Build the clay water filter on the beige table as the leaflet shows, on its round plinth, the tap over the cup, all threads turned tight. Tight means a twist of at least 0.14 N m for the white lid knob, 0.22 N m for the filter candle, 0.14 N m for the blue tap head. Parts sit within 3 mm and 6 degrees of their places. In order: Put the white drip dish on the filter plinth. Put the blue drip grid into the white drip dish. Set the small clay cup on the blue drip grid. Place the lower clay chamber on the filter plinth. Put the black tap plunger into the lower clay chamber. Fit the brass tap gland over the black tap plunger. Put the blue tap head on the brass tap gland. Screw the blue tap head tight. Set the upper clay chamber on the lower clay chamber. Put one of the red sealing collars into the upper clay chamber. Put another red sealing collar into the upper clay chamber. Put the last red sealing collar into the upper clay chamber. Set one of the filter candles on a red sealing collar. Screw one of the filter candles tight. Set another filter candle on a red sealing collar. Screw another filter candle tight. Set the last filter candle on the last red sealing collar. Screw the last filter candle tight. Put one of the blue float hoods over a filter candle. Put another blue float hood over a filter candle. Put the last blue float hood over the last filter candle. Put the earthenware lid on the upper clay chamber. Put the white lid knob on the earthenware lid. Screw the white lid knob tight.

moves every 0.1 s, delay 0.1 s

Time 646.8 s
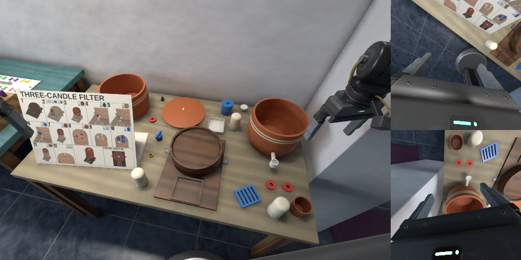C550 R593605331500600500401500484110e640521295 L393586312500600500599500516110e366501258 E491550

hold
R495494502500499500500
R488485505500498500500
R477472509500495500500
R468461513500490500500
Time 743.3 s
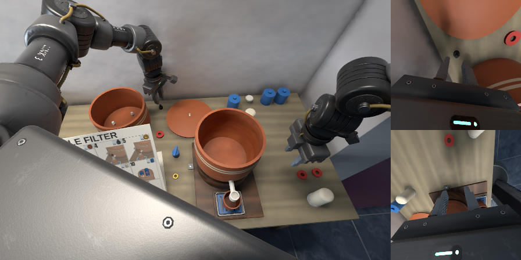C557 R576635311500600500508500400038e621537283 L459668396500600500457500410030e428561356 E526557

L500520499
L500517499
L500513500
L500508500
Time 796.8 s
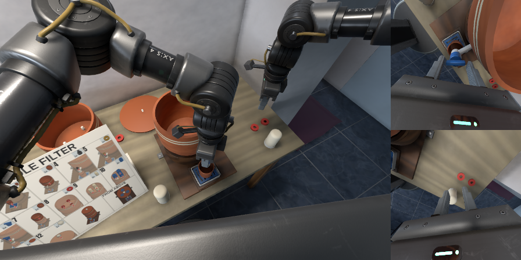C558 R562635364500600500528500596030e608543331 L512639312500600500515500599053e457543320 E493557

L500500500500437500500e498504501
L500500500500438500500e500501500
L500500500500438500500e500498500
L500500499500437500500e500499500
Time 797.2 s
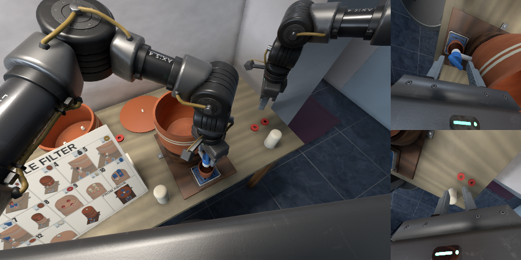C558 R562635364500600500528500596030e608543331 L512639312500600500435500576053e457546320 E493557

L499499500500437500500
L500499500500438500500e501496500
L500500500500438500500
L500500500500437500500e501496500
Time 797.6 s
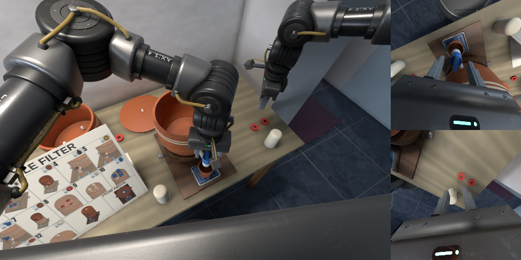C558 R562635363500600500528500596030e608543331 L512639312500600500400500500053e456546320 E493557

L500501499500437500500e499499501
L499500500500438500500
L500500500500438500500e500500500
L499500500500437500500e500500500
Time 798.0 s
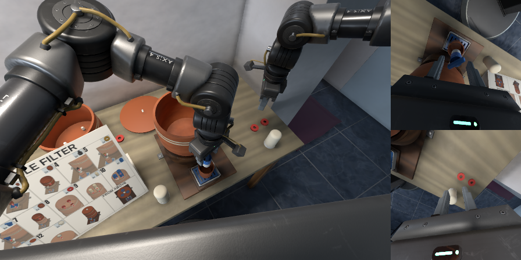C558 R562636364500600500528500596030e608543331 L512640312500600500434501425053e456546320 E493557

L500499500500451500485
L500499499500473500500
hold
L500500500
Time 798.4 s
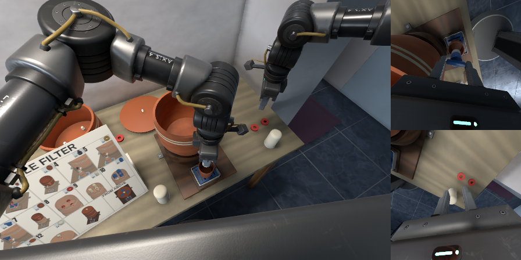C557 R562635364500600500528500596030e608543331 L511639312500600501494501400044e456547320 E493557

L500500500500513500500
L500500500500535500493
L500500500500553500504e504487498
L500500500500560500500
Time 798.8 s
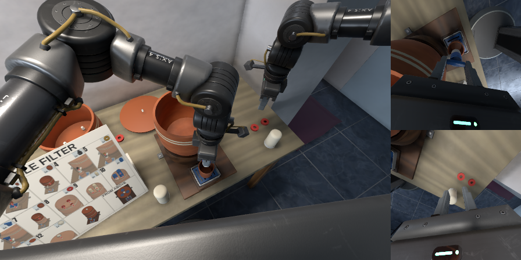C557 R562635364500600500528500596030e608543331 L512639312500600500476500403043e457546320 E493557

L500500500500561500500
L500500500500561500500e507486497
L500500500500562500500
L500500500500561500500
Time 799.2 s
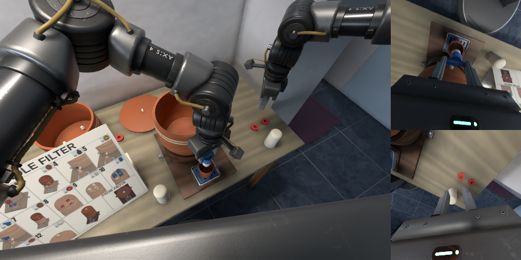C558 R562635364500600500528500596030e608543331 L512639312500600500412501452043e458540319 E493557

L500500500500561500500e509484495
L500500500500561500500e505491497
L500500500501561500500e504497498
L500500500501561500500e499504501
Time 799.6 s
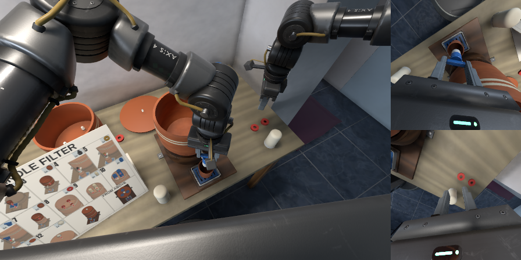C557 R562635364500600500528500596030e608543331 L512639312500600500406501534043e461535318 E493557

L500500500501562500500
L500500500501561500500e503500499
L500500500501561500500e500501500
L500500500501561500500
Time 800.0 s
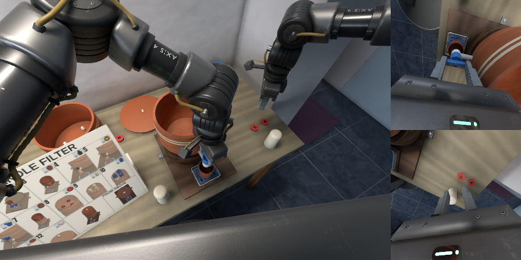C558 R562635364500600500528500596030e608543331 L512639312500600500462501592043e461535318 E493557

L500500500501561500500e500500500
L500500500501561500500
L500500500501558500500e499505501
L500500500501551500500
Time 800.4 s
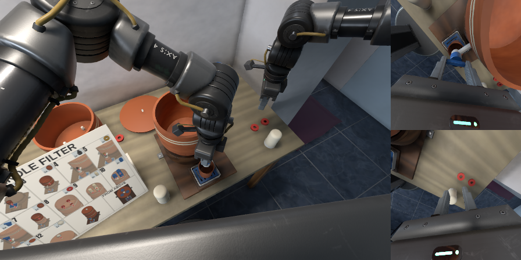C558 R562635363500600500528500596030e608543331 L511639312500600499543500590043e461534318 E493557

L500500500501541499500
L500500500501529499500
L500500500501518499500
hold
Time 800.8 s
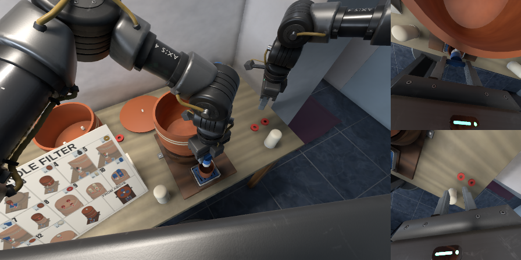C558 R562635364500600500528500596030e608543331 L511639312500600500585500552043e462534318 E493557

hold
hold
L500500500500502499500
L500500500500503499500
hold
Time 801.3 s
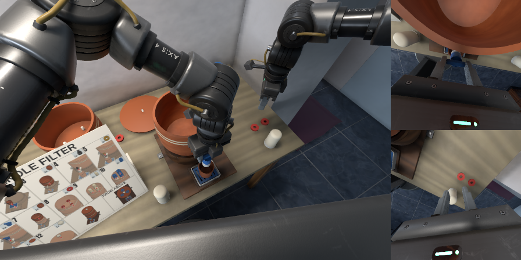C558 R562635363500600500528500596030e608543331 L511639312500600500589500545043e462534317 E493557

hold
L500500500500502499510
hold
hold
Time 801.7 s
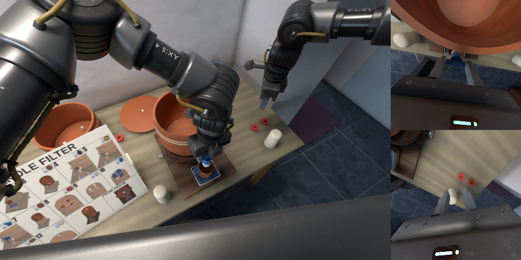C558 R562635364500600500528500596030e608543331 L511639312500600500590500544053e462533317 E493557

hold
hold
hold
L500488499
L499475499500500500489
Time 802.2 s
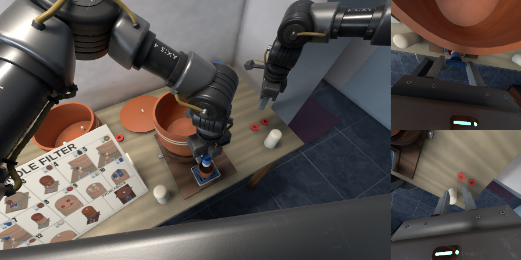C558 R562635364500600500528500596030e608543331 L511639312500600500590500543053e462533318 E493557

L496458500501499500500
L490448500500497500500
L479445502500493500500
L468449502500491501500
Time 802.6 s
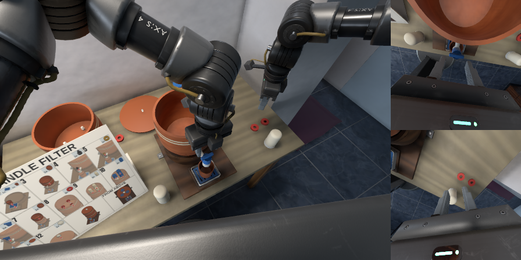C558 R562635364500600500528500596030e608543331 L510625312501600501589499545042e457522316 E493557

L455459503500488501500
L447470504500487500500
L440483505500486500500
L437492505500486500500
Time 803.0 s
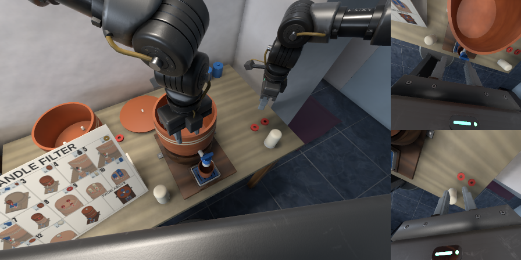C557 R562635364500600500528500596030e608543331 L494608313500600501582499558042e439509313 E493557

L435499505500485500500
L436501505500486500500e440500487
L437503505500486500500e442501483
L437502505501486500500
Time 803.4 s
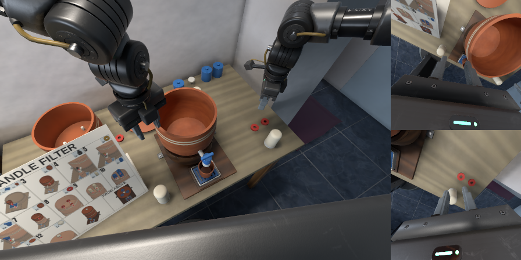C558 R562635363500600500528500596030e608543331 L469606315501600501569498573042e414508309 E493557

L436502505501486501500
L437502505500486501500
L437502505500486500500
L436502505500486500500e449509466
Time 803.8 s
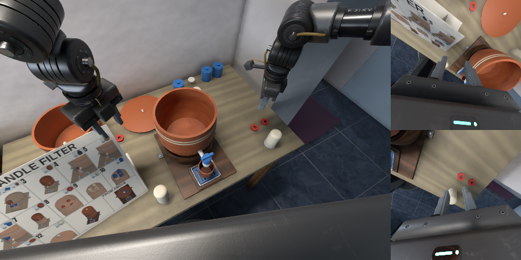C557 R563635364500600500528500596030e608543331 L444607317500600502554498584042e391510299 E493557

L436502505501486500500e455508464
L437502505501486500500e459509463
L437503505501486500500
L437505505500486500500
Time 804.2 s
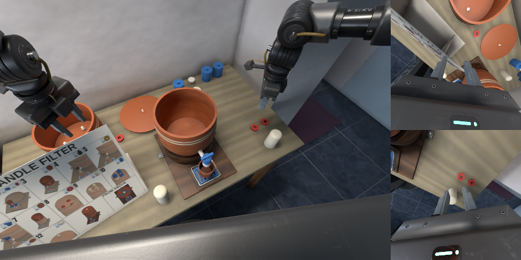C557 R563635364500600500528500596030e608543331 L418608319501600503536497593042e371514285 E493557

L438511505500486500500
L440518505501486500500
L447530504501486500500e482522482
L456540504501487501500e486530491
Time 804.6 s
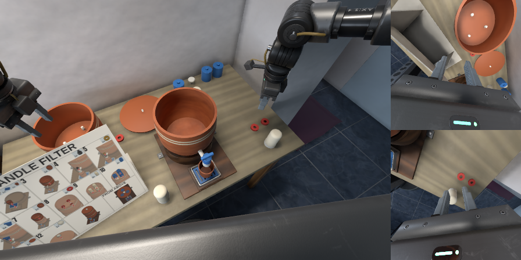C557 R562635364500600500528500596030e608543331 L393612321501600504517496598042e359522272 E493557

L469550503500490501500e489536498
L481554502500493500500e492540502
L491546502501496500500e497534505
L497534501e498524503
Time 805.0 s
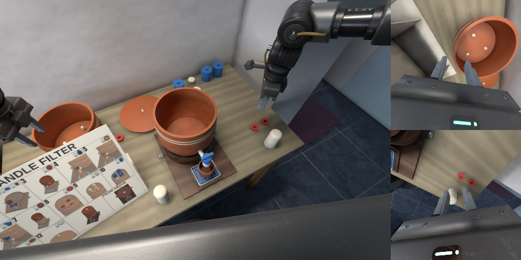C558 R563635364500600500528500596030e608543331 L380630321501600503503497600042e354535270 E493557

L501517501
L502506500
hold
hold
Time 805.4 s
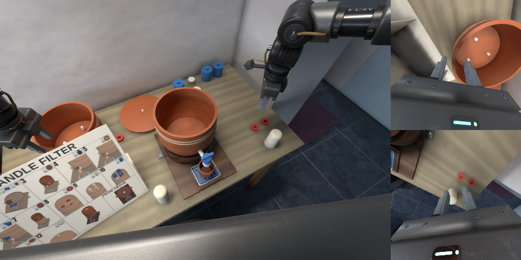C558 R563635364500600500528500596030e608543331 L379639322500600504501496600042e354541271 E493557

hold
hold
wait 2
L500509499
L500520498
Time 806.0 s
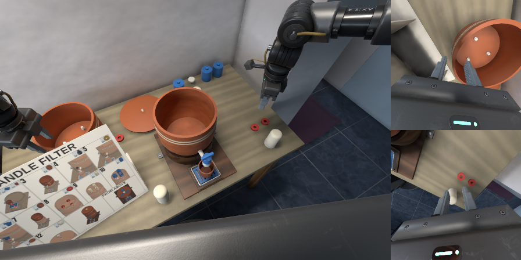C558 R562635364500600500528500596030e608543331 L379639322500600505501495600042e354541271 E493557

L500527498
L500527500
L500527500
L500527500
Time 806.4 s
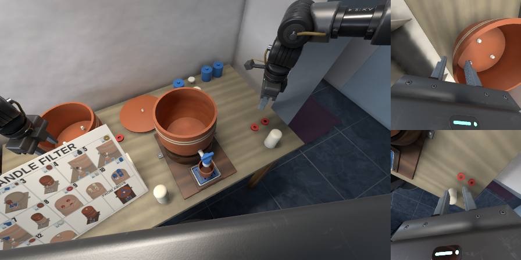C558 R563635364500600500528500596030e608543331 L379648321500600504501496600042e355546273 E493557

L500527500
L500527500500500500500
L500525499
L500521500
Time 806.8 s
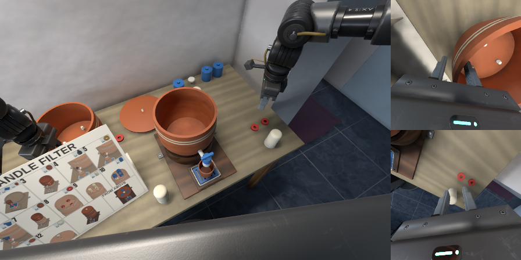C557 R562635364500600500528500596030e608543331 L379659321500600504501496600042e356552275 E493557

L500513500
hold
hold
L500499500500500500460
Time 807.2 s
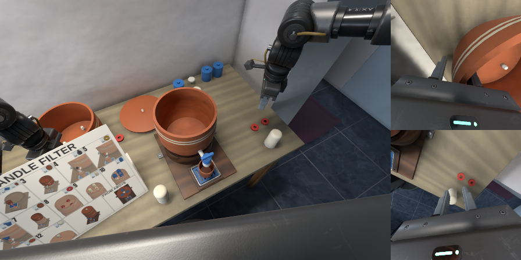C558 R563635363500600500528500596030e608543331 L379665321500600504501496600042e357556277 E493557

L500499500500500500460
L500500500500500500460
L500500500500500500462
hold
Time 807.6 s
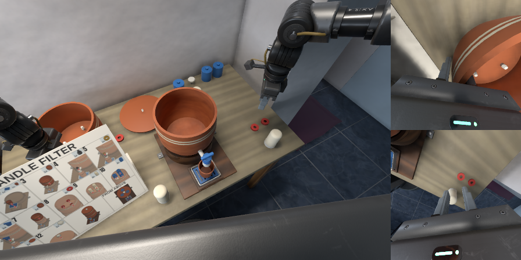C558 R563635364500600500528500596030e608543331 L379665321500600504501496600017e357556277 E493557

hold
L502499503
hold
hold
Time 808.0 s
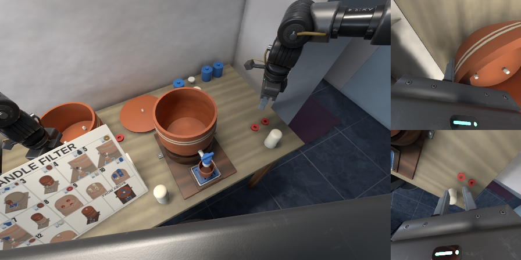C558 R563635363500600500528500596030e608543330 L379665320500600498501502600008e358556279 E493557

hold
L501497504
L501494504
L501491504
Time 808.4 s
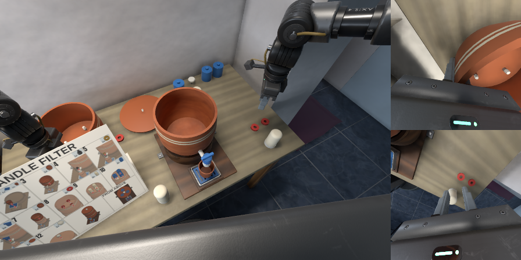C558 R563635363500600500528500596030e608543330 L379665320500600497501503600008e359555279 E493557

L501486504
L501478504
L502470504
L502462503509500500500e486477479
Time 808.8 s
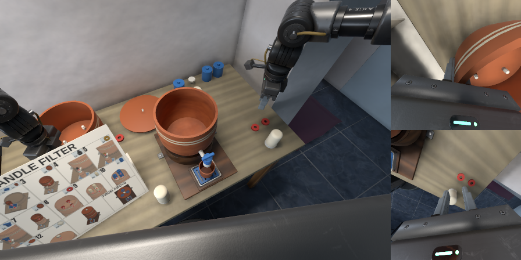C558 R563635363500600500528500596030e609543330 L379661320500600496501504600009e359554279 E493557

L502447502
L501441502508499500500
L501442502508498499500
L502444502508497499500
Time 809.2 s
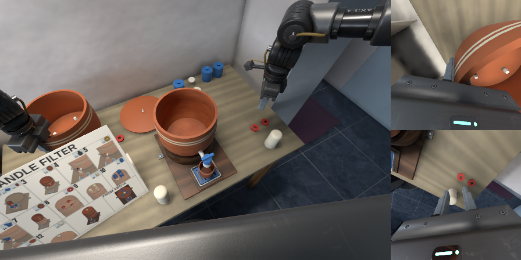C558 R563636363500600500528500596030e608543330 L379645320499600497500503600009e357545275 E493557

L503444502507496500500
L505443504507496500500
L508444505508496500500
L514446507508496500500e499476488
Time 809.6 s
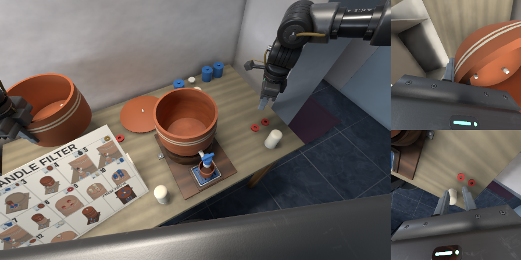C558 R563636363500600500528500596030e609543330 L380626320500600496494504600009e356536272 E493557

L519447509508496500500e505470494
L526452512508496500500e509469499
L531457514508496501500e512473504
L538467516508496501500e516475510
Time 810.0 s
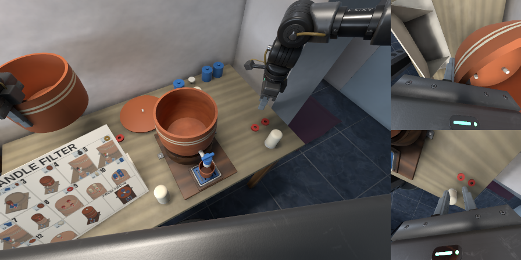C558 R563635363500600500528500596030e609543330 L388609324500600496487504599008e360524273 E493557

L541475517508497501500e520475514
L540483517508497501500e520481515
L537488515508497501500e517489514
L539492514508496501500e518493516
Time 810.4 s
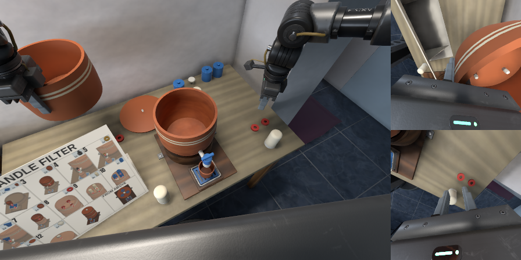C558 R563635363500600500528500596030e608543330 L403603330500600496482504598008e369516282 E493557

L543492514508496501500e521494518
L547491512510497501500e524493518
L549491510510497501500e525493517
L549491507510497501500e527493517
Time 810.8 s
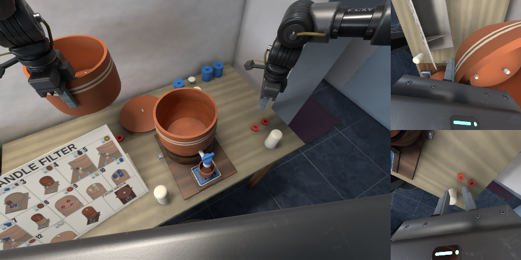C558 R563635363500600500528500596030e608543330 L420603335500600497475503597008e380515292 E493557

L548491505508496501500e530494518
L548491503508496501500e531494517
L548492501508496501500e532493515
L548492499508496502500e533493514
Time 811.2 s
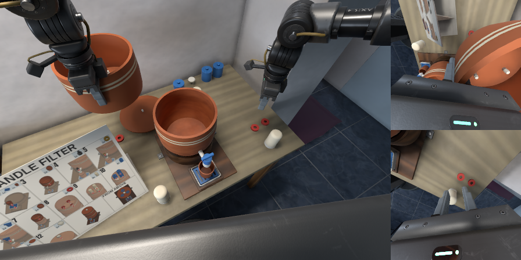C558 R563635363500600500528500596030e608543330 L439602337500600497470503595008e392514301 E493557

L548491497508496502500e536494514
L548491495508496502500e537494513
L548492494508496502500e538493511
L547492492507496502500e540492509
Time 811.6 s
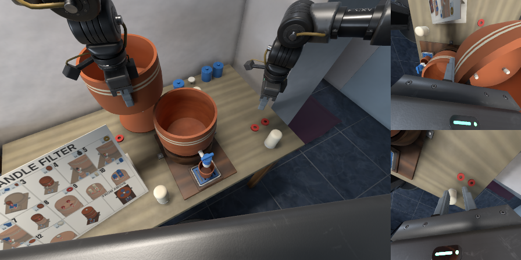C558 R563636363500600500528500596030e608543330 L459602335500600497463503593008e405514308 E493557

L547492491507496502500e542491507
L546492490508496502500e542492506
L546492488508496502500e544494505
L545492486507497503500e545493503
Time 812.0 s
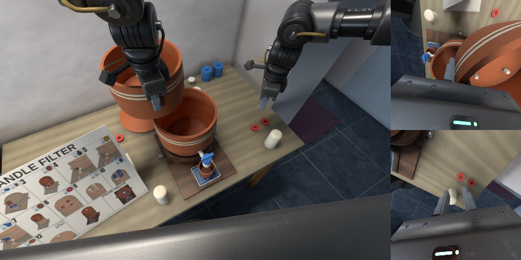C558 R563636363500600500528500596030e608543330 L478602332501600497457503590008e420514312 E493557

L545492485507497503500e547493501
L545492485e548492498
L544492485508499502500e547492496
L538492486e542491494
